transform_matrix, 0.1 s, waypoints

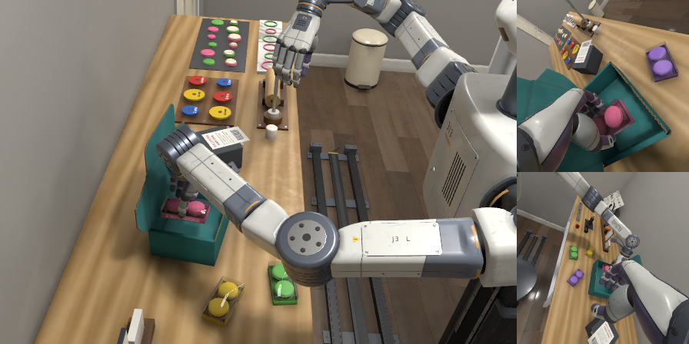R 402 -300 345, 0 0 -100, 42 91 0, 40, tips 15 19 124, 21 75 126, 4 74 125, -13 75 122, -27 77 110. L 638 -95 113, 16 13 -98, 14 98 15, 48, tips 15 -15 124, 21 -78 125, 4 -78 125, -13 -77 122, -27 -75 109. Camera 510 754 893, -3 -78 -62, -100 -2 7
right matrix: -0.905 0.425 -0.002 0.402 0.425 0.905 0.002 -0.300 0.003 0.001 -1.000 0.345; gripper: 0.040; thumb: 0.015 0.019 0.124; index: 0.021 0.075 0.126; middle: 0.004 0.074 0.125; ring: -0.013 0.075 0.122; little: -0.027 0.077 0.110
left matrix: -0.977 0.139 0.163 0.638 0.161 0.978 0.129 -0.095 -0.142 0.153 -0.978 0.113; gripper: 0.048; thumb: 0.015 -0.015 0.124; index: 0.021 -0.078 0.125; middle: 0.004 -0.078 0.125; ring: -0.013 -0.077 0.122; little: -0.027 -0.075 0.109

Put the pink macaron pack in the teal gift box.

right matrix: -0.907 0.421 -0.002 0.402 0.421 0.907 0.000 -0.301 0.002 -0.001 -1.000 0.344; gripper: 0.041; index: 0.021 0.074 0.125; ring: -0.012 0.074 0.121
left matrix: -0.977 0.143 0.161 0.637 0.163 0.979 0.123 -0.093 -0.140 0.146 -0.979 0.055; gripper: 0.033; thumb: 0.015 -0.026 0.123; index: 0.021 -0.071 0.124; middle: 0.004 -0.076 0.125; ring: -0.012 -0.076 0.122; little: -0.027 -0.076 0.109
